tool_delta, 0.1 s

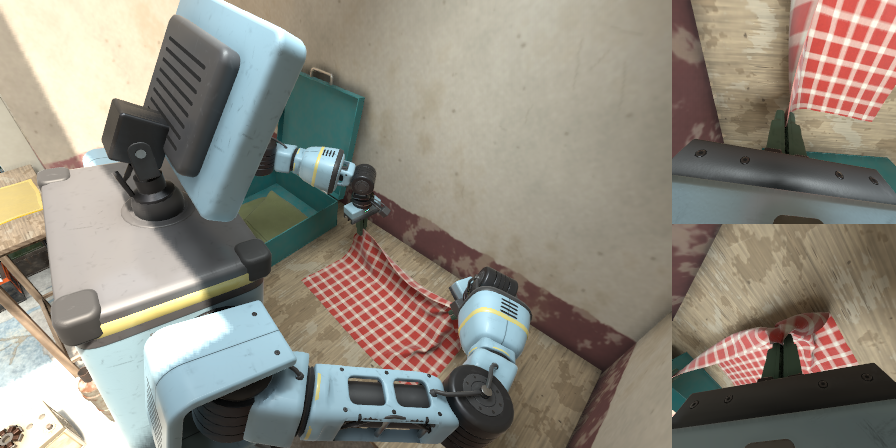R 330 793 543, -10 94 32, 35 33 -88, 2. L 101 796 865, 4 100 3, -83 5 -56, 2. Base. Camera 924, 1 66 75, 100 -2 0

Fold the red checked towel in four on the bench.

R488510502498501497498 L499519503506500499498
